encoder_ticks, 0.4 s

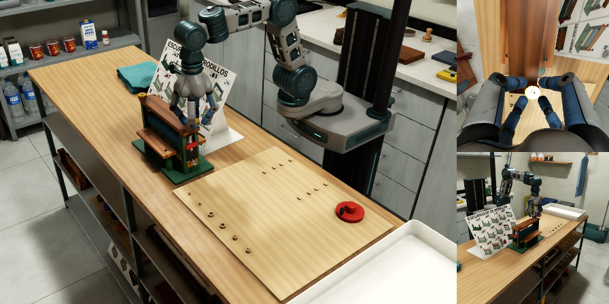R joints -2 6 13 90 1 77 -146, 607 -17 197, 0 0 -100, -78 63 0, 38, tips 0 -29 158, 29 0 157, 0 28 157, -28 0 157. Torso joints 590. Base. Camera 1209 986 875, -48 -67 -56, -81 59 0
2020,2115,2200,3069,2059,2924,391,38,0,-29,158,29,0,157,0,28,157,-28,0,157,590,0,0,2048

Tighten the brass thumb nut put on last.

2024,2109,2199,3071,2059,2922,362,36,0,-26,158,27,0,157,0,26,157,-26,0,157,590,0,0,2048
